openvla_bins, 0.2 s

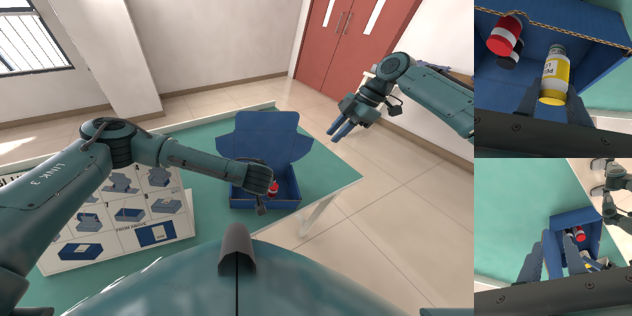R 315 -75 531, -33 67 66, -3 69 -72, 30. L 45 67 563, 1 10 99, -100 -1 1, 35. Base. Head 0 46. Camera 565, 0 -70 -72

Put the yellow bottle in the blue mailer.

128 128 128 128 128 128 70 128 150 152 130 127 128 50 128 128 128 128 128
